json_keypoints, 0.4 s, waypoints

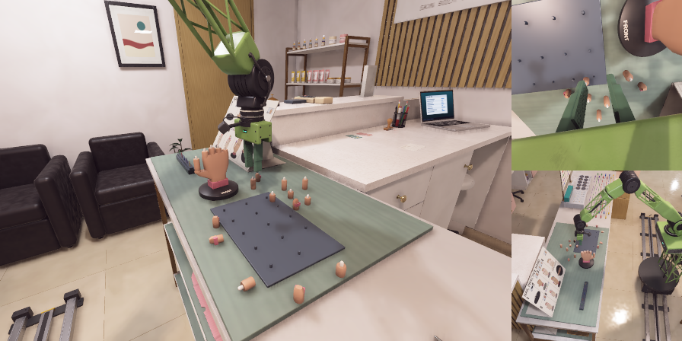R 930 129 119, -1 0 -100, 10 100 0, 33. Base. Camera 525 -340 362, 61 70 -37, 74 -67 -3
{"arm": {"points": [931.1, 128.8, 238.8, 927.8, 102.8, 118.8, 933.0, 155.6, 118.9]}, "base": [0.0, 0.0, 0.000]}

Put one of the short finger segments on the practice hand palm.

{"arm": {"points": [963.1, 85.1, 179.5, 960.3, 58.8, 59.5, 965.5, 111.7, 59.6]}, "base": [0.0, -0.2, 0.000]}
